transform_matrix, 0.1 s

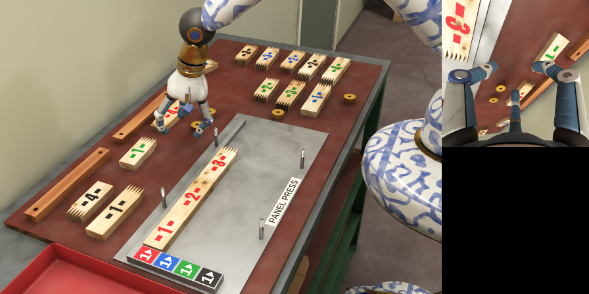R 626 143 99, 23 0 -97, 97 -2 23, 68, tips 0 -42 147, 36 21 146, -36 21 147. Base. Camera 100 963 722, 38 -72 -58, -90 -44 -3
matrix: 0.017 0.972 0.235 0.626 1.000 -0.017 -0.004 0.143 0.000 0.235 -0.972 0.099; gripper: 0.068; thumb: 0.000 -0.042 0.147; index: 0.036 0.021 0.146; middle: -0.036 0.021 0.147
base: 0.000 0.000 0.000

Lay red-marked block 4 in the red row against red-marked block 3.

matrix: 0.017 0.980 0.196 0.670 1.000 -0.017 -0.003 0.090 0.000 0.196 -0.981 0.096; index: 0.035 0.021 0.146
